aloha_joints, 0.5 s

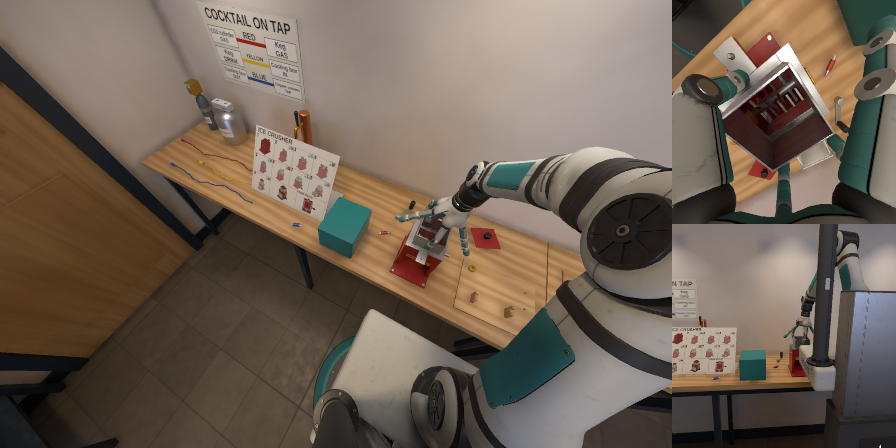R joints -13 16 116 11 47 4, 513 136 208, 0 14 -99, 100 2 0, 123, tips 0 -72 146, 111 -36 131, 41 55 147, -40 55 147, -111 -36 131. Torso joints 706. Base. Camera 4 223 840, 48 28 -83, 50 -87 0
[-0.219, 0.288, 2.020, 0.185, 0.816, 0.077, 0.78, 0.000, -0.072, 0.146, 0.111, -0.036, 0.131, 0.041, 0.055, 0.147, -0.040, 0.055, 0.147, -0.111, -0.036, 0.131, 0.706, 0.000, 0.000, 0.000]

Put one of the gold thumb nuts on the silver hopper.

[-0.218, 0.198, 1.972, 0.165, 0.950, 0.107, 0.77, 0.000, -0.069, 0.146, 0.112, -0.037, 0.129, 0.040, 0.055, 0.147, -0.041, 0.056, 0.146, -0.113, -0.037, 0.129, 0.706, 0.000, 0.000, 0.000]
